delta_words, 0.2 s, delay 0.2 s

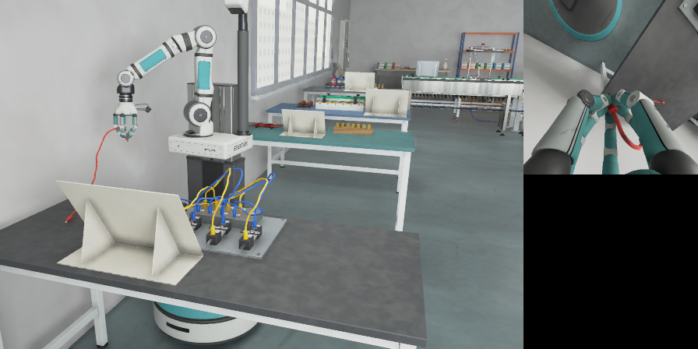R -613 407 1971, -3 99 -11, -63 -10 -77, 9, tips 0 -11 145, 12 -4 146, 9 11 145, -8 10 146, -10 -3 146. Base. Camera 1499, 0 29 96, 100 -1 0

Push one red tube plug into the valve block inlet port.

R left 60 up 130 near 21 tipnear 1 cw 14 tipleft 5 open 6t500521485i467510472m481475477r520473474l532510471 B500500500
